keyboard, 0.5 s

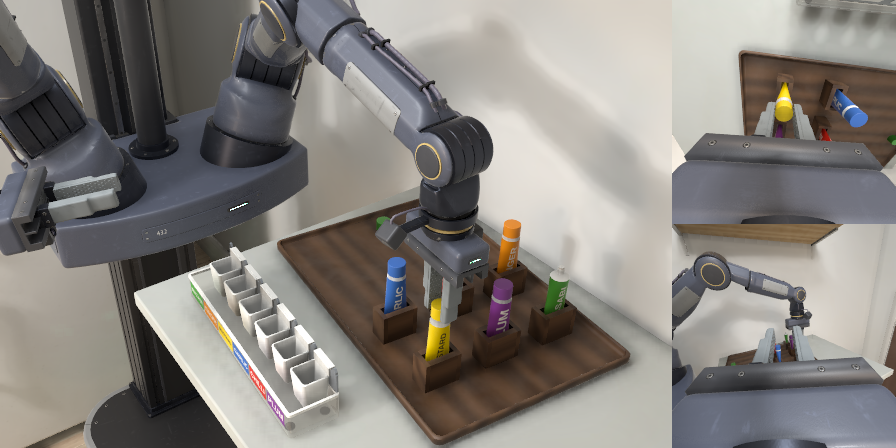R -271 465 778, 98 -15 15, 15 0 -99, 26. L 125 645 784, 0 100 0, -49 0 87, 25. Base. Camera 782, -1 55 83, 100 2 0

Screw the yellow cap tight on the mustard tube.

L> w1 e61 x3
